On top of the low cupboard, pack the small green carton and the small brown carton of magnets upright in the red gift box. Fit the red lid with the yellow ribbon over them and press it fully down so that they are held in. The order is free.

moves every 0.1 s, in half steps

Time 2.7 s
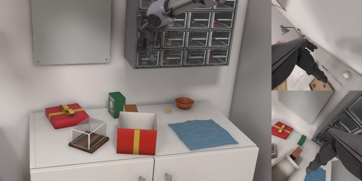C522 R514586557500600500474500597096t515488623i526605624m505606625r484606622l460602603e564505473 L329588541501600509600500493096t515512623i526395624m505394625r484394622l460398603e387554461

hold
B497504496
B491513485
B483525470
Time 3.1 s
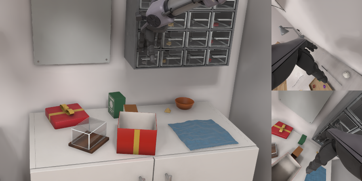C522 R514586553500600500477500597096t515488623i526605624m505606625r484606622l460602603e562504470 L329588541501600509599499490096t515512623i526395624m505394625r484394622l460398603e386554460

B475538455
B470546446
B467552439
B467552438
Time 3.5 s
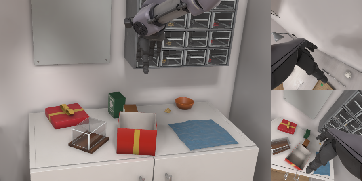C522 R509586523500600500492500600096t515488623i526605624m505606625r484606622l460602603e546504437 L325588541503600509597500475096t515512623i526395624m505394625r484394622l460398603e370554453

B470548444
B475539454
B481529466
B489515481
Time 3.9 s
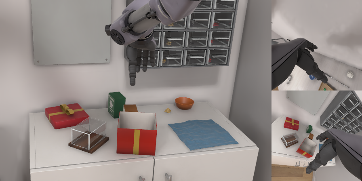C522 R502587500500600500505500600096t515488623i526605624m505606625r484606622l460602603e525505407 L321588541504600508593500463096t515512623i526395624m505394625r484394622l460398603e354554448

hold
hold
hold
hold
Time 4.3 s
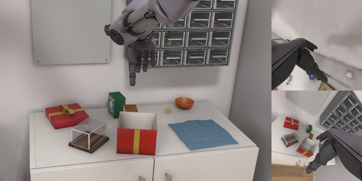C522 R502586500500600500505500600096t515488623i526605624m505606625r484606622l460602603e524505405 L322588541504600509593500462096t515512623i526395624m505394625r484394622l460398603e353554448

hold
hold
R500504500 L500502500
R500512500e500512500 L500512500e500512500
R500524500e504522502 L500526500e500526500
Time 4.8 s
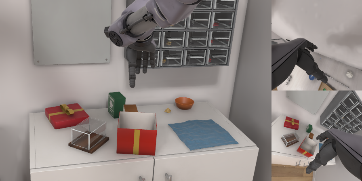C522 R502588500500600500505500600096t515488623i526605624m505606625r484606622l460602603e523506405 L321590541504600509593500462096t515512623i526395624m505394625r484394622l460398603e353555447

R500536500e502536500 L500538500e500538500
R498548500e487556492 L500546500e500542500
R498556500e477568489 L498554500e498546498
R500554500e483562492 L500552500e500544498
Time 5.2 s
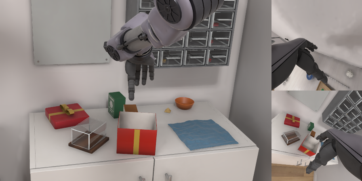C522 R502598500500600500505500600096t515488623i526605624m505606625r484606622l460602603e521516403 L321600541504600508593500462096t515512623i526395624m505394625r484394622l460398603e352563447

R500544502e498544500 L500544500e500542500
R500544500e500544500 L502544500e500544500
R500544500e500544500 L500544500e500544500
R500546500e498546500 L500546500e500544500
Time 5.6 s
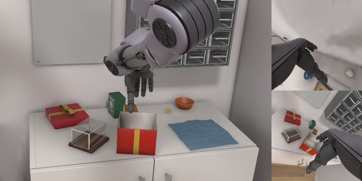C522 R502608500500600500505500600096t515488623i526605624m505606625r484606622l460602603e520526403 L321610541504600509593500462096t515512623i526395624m505394625r484394622l460398603e352572447

R500540500e506538503 L500538500e500542500
R500542500e502542500 L500542500e500544500
R500542500e504540501 L500542500e500544500
R500542500e502542500 L500542500e500544500
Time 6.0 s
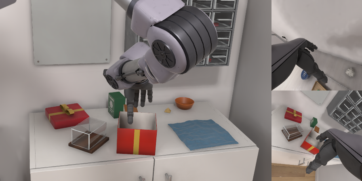C522 R502616500500600500505500600096t515488623i526605624m505606625r484606622l460602603e521535403 L321618541504600509593500462096t515512623i526395624m505394625r484394622l460398603e352582447

R500542500e500542500 L500542500e500542500
R500544500e498546500 L500544500e500544500
R500542500e506540503 L498542500e500544500
R500532500e523520511 L500530500e502544502
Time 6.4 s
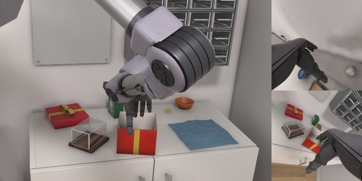C522 R502625500500600500505500600096t515488623i526605624m505606625r484606622l460602603e521544403 L321627541504600509593500462096t515512623i526395624m505394625r484394622l460398603e352590447

R500518500e523508511 L502518500e502532502
hold
hold
L498502500
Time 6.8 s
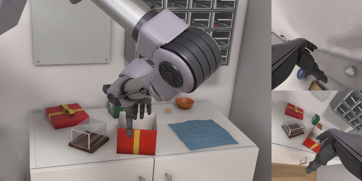C522 R502626500500600500505500600096t515488623i526605624m505606625r484606622l460602603e524544405 L322628541504600509593500462096t515512623i526395624m505394625r484394622l460398603e353594448

hold
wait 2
Rr501494501l500499500
Rr503467498l504482506
Rr505439474l510452499
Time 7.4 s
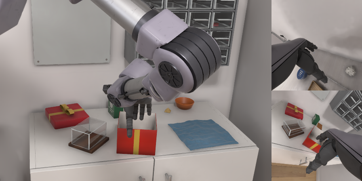C522 R502626500500600500505500600096t515488623i526605624m505606625r485593623l462596606e524544405 L321628541504600509593500462096t515512623i526395624m505394625r484394622l460398603e352594447

Rr504447453l512440473
Rr501473451l507460454
Rl502486461
hold
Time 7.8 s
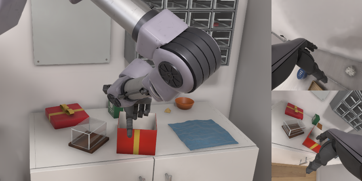C522 R502626500500600500505500600096t515488623i526605624m505606625r489540570l473537565e524544405 L321628541504600509593500462096t515512623i526395624m505394625r484394622l460398603e352594447

Rr500500496l500500494
R500500512502496498500t500503501i500497501m500497500r500500498
R499500536504486497500t500506501i499494501m500493500
R499500552505476495500t500509501i499491501m500491500
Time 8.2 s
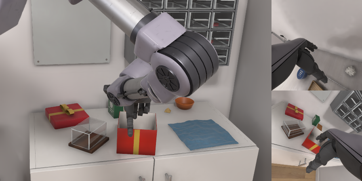C522 R502626503501600501501499600096t515491624i526602626m505603625r489540566l473537560e522548405 L321628541504600509593500462096t515512623i526395624m505394625r484394622l460398603e352594447

R499500554507470493500t500510501i499491500m500490500
R500498546509466491500t500510500i499491500m500490500
R499500538509464491500t500503500i500501500m500499500
R499500536509464491500t500511500i500496500m500495500r500500499l500501499
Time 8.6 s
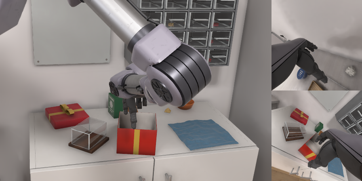C522 R502626513506600508478494597075t515502625i525592626m505592625r489540566l473537560e522554411 L321628541504600509593500462096t515512623i526395624m505394625r484394622l460398603e352594447

R499500536509464491500t500501500i500498500m500497500r500500501l500501500
R501500538511464491500t500503500m500495500r500500501
R501500536509464491500i500497500
R501500536509464491500t500510500i500496500m500495500r500500498l500500499
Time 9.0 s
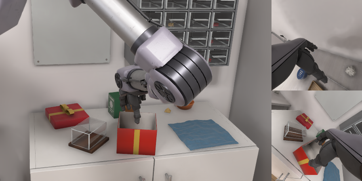C522 R502626521509598516454490588068t515506625i524589626m505588625r489540567l473538559e524556417 L321628541504600509593500462096t515512623i526395624m505394625r484394622l460398603e352594447

R499500538509464491500t500499500i500501500m500499500r500500499l500499500
R501502538509464491500t500498500i500499500
R501502538509464491500r500500501
R501502536509464491500
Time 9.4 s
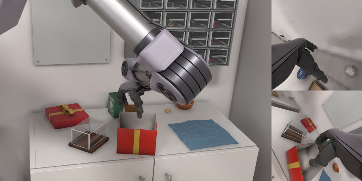C522 R502627529510596525432488573065t515507625i524587626m505587625r489540566l473537559e525559424 L321628541504600509593500462096t515512623i526395624m505394625r484394622l460398603e352594447

R501502538509462491500
R501502538509464491500
R501502540509464493500
R501502540509464493500
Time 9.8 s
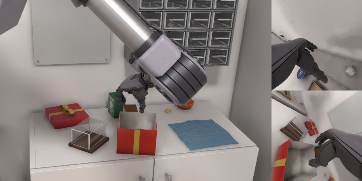C522 R503627538508594534415488552065t515507625i524587626m505587625r489540566l473537559e525563433 L321628541504600509593500462096t515512623i526395624m505394625r484394622l460398603e352594447

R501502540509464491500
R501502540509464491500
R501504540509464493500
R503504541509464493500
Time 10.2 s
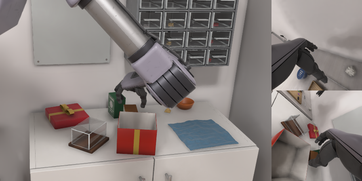C522 R502627546503591541404491527065t515507625i524587626m505587625r489540566l473537559e521570443 L321628541504600509593500462096t515512623i526395624m505394625r484394622l460398603e352594447

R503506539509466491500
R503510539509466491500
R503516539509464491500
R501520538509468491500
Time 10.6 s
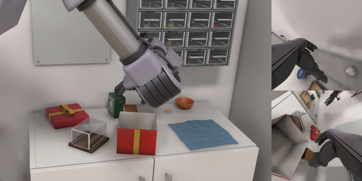C522 R503629555497588547400495502065t515507625i524587626m505587625r489540566l473537559e515575456 L321628541504600509593500462096t515512623i526395624m505394625r484394622l460398603e352594447

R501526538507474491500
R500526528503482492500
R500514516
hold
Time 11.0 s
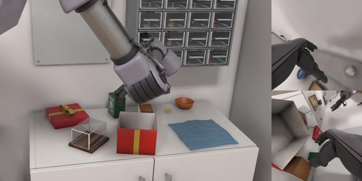C522 R503634561494587550401500488065t515507625i524587626m505587625r489540566l473537559e509579466 L321628541504600509593500462096t515512623i526395624m505394625r484394622l460398603e352594447

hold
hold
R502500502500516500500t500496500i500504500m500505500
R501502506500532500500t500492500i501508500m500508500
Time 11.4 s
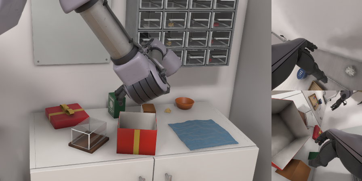C522 R503634561496587550400500492067t515506625i524588626m505588625r489540566l473537559e509579465 L321628541504600509593500462096t515512623i526395624m505394625r484394622l460398603e352594447

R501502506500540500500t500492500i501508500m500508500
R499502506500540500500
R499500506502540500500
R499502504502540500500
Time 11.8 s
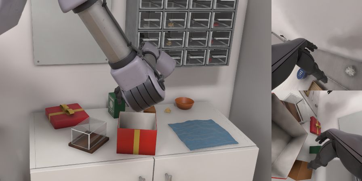C522 R504634562510587549402500521083t515498625i525596626m505596625r489540566l473537559e507581458 L321628541504600509593500462096t515512623i526395624m505394625r484394622l460398603e352594447

R499502504500540500500
R499502506500540500500
R499500506500540500500
R499502506500540500500
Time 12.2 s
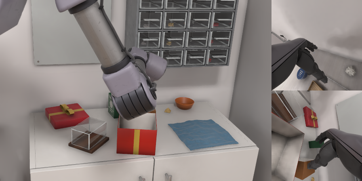C522 R504634563523587544412500547083t515498625i525596626m505596625r489540566l473537559e501585454 L321628541504600509593500462096t515512623i526395624m505394625r484394622l460398603e352594447

R499502506500542498500
R499500508502542498500
R499502506502540498500
R501502506500540500500
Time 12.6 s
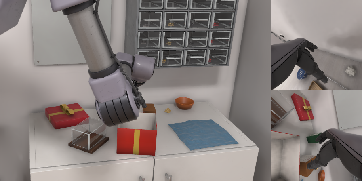C522 R505634564535587536429500571083t515498625i525596626m505596625r489540566l473537559e492589453 L321628541504600509593500462096t515512623i526395624m505394625r484394622l460398603e352594447

R501502506500540500500
R501500508500540500500
R501502506500540498500
R501502508500540498500
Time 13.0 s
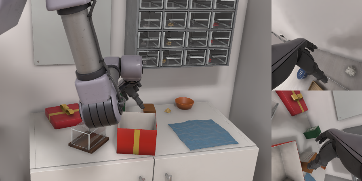C522 R506635565543587524452499588083t515498625i525596626m505596625r489540566l473537559e481592455 L321628541504600509593500462096t515512623i526395624m505394625r484394622l460398603e352594447

R501502508500540498500
R501500508500538500500
R503502508498540500500
R505502511498538500500
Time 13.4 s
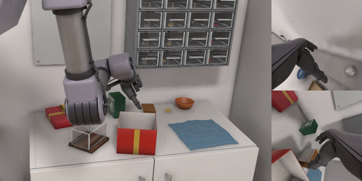C522 R506635566548587511478500598083t515498625i525596626m505596625r489540566l473537559e472594460 L321628541504600509593500462096t515512623i526395624m505394625r484394622l460398603e352594447

R503502508500524498500
hold
hold
hold
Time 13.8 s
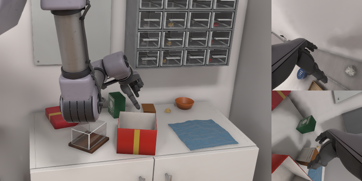C522 R507635567550587506489500599083t515498625i525596626m505596625r489540566l473537559e469594462 L321628541504600509593500462096t515512623i526395624m505394625r484394622l460398603e352594447

R513484479500500500500
R529472463
R547480476
R556498507500502500500
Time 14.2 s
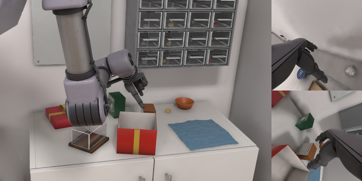C522 R512632562550587505489500599083t515498625i525596626m505596625r489540566l473537559e475593458 L321628541504600508593499462096t515512623i526395624m505394625r484394622l460398603e352594447

R544510532
R530516534
R513512522
hold
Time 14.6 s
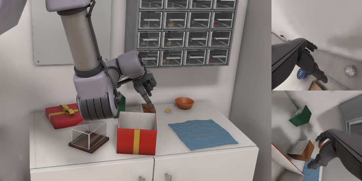C522 R519634568550587505490500600083t515498625i525596626m505596625r489540566l473537559e480592464 L321628541504600509593500462096t515512623i526395624m505394625r484394622l460398603e352594447

hold
L500500500
R498500500
R484504500
R470510498
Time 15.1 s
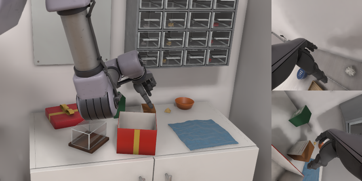C522 R518634568550587505490500599083t515498625i525596626m505596625r489540566l473537559e479592464 L322628541504600509593500462096t515512623i526395624m505394625r484394622l460398603e352594448

R468522498
R482532500
R506536503
R524534505m500498500
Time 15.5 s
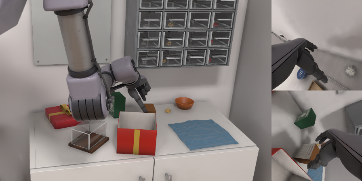C522 R514640568550587505490500600083t515498625i525596626m505596625r489540566l473537559e475593464 L321628541504600509593500462096t515512623i526395624m505394625r484394622l460398603e352594448

R530528504t500503500i500497500m500495500
R524522501
R512510500t500503500i500497500m500495500
R504504501t500503500i500497500m500495500
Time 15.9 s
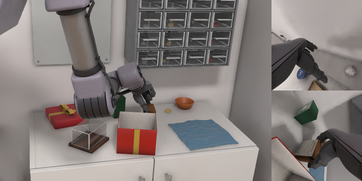C522 R519645568550587505490500599076t515501625i525593626m505591625r489540566l473537559e478592465 L321628541504600509593500462096t515512623i526395624m505394625r484394622l460398603e352594448

Ri500497500m500495500
Rt500503500i500497500m500495500
Ri500497500m500495500
Rt500503500i500497500m500501500
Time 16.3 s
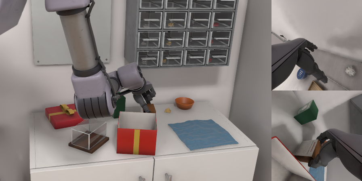C522 R519645569550587505490500599068t515504625i524588626m505585626r489540566l473537559e478592465 L321628541504600509593500462096t515512623i526395624m505394625r484394622l460398603e352594447

Rt500498500i500497500
Ri500497500m500501500
Ri500497500
Rt500498500i500496500
hold
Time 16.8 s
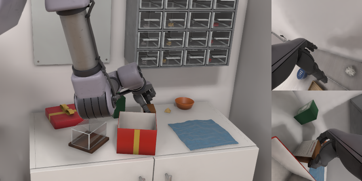C522 R519645569550587505490500599069t515501625i524584626m505587626r489540566l473537559e478592465 L321628541504600509593500462096t515512623i526395624m505394625r484394622l460398603e352594448

Ri500501500
Rt500504500i500499499m500497499r500500499
Rt500509500i500497499m500495499r500500497l500500498
Rt500511500i500496500m500495499l500500497
Ri500495500r500500497
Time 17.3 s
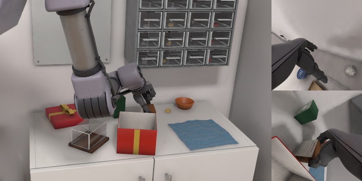C522 R519645568550587505490500599065t515504625i524584625m505584625r489540563l473537557e478592465 L321628541504600509593500462096t515512623i526395624m505394625r484394622l460398603e352594448

Rt500511500i499492500m500494500r500500497l500500497
Rm500493500r500500497
Rr500500497l500500498
Rm500495499r500501497l500501498
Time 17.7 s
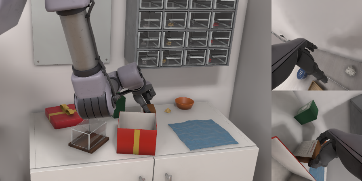C522 R519645568550587505490500599064t515504625i524582625m505583625r489540560l473537554e478592465 L321628541504600509593500462096t515512623i526395624m505394625r484394622l460398603e352594448

hold
R500500502t501512500i500494500r500501498l500501498
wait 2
Rr500501499l500501499
hold
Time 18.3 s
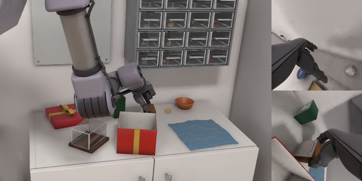C522 R519645569550587505490500599064t515504625i524583626m505583625r488542557l473539552e478592465 L321628541504600509593500462096t515512623i526395624m505394625r484394622l460398603e352594448

R502490502502498500500
R505472505506496501500
R516448498514500502500
R530432486522508501500
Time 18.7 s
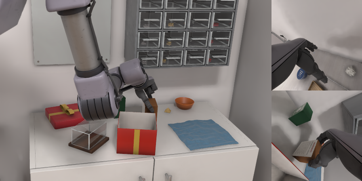C522 R521638569549586511490493599064t515504625i524583626m505583625r488542556l472539551e481592463 L321628541504600509593500462096t515512623i526395624m505394625r484394622l460398603e352594447

R534424474524516499500
R534416470520524499500
R520416468508524501500
R503418464493518505500
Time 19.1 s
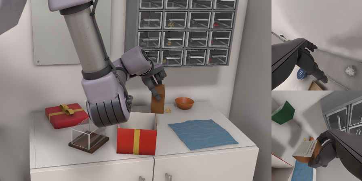C522 R526621563551585513505482598064t515504625i524583626m505583625r488542556l472539551e487591454 L321628541504600509593499462096t515512623i526395624m505394625r484394622l460398603e352594448

R481430459479506509500
R465444457470496510500
R460464449473490507500
R462490431484492500500
